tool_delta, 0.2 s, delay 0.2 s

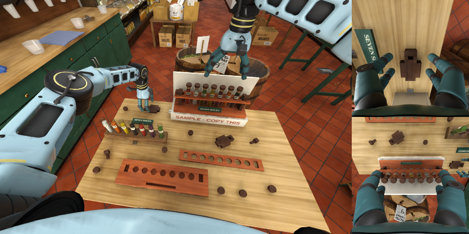R 179 262 409, 0 100 0, -99 0 12, 112, tips 19 -66 131, 19 66 131, -19 66 131, -19 -66 131. L -170 546 511, 0 100 0, 14 0 99, 69, tips 19 43 131, 19 -43 131, -19 -43 131, -19 43 131. Base. Head 7 52. Camera 588, 0 79 61, 100 0 0

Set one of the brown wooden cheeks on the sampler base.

R500500500500500500500 L500500526500500500501t500500500i500500500m500500500r500500500 B500500500
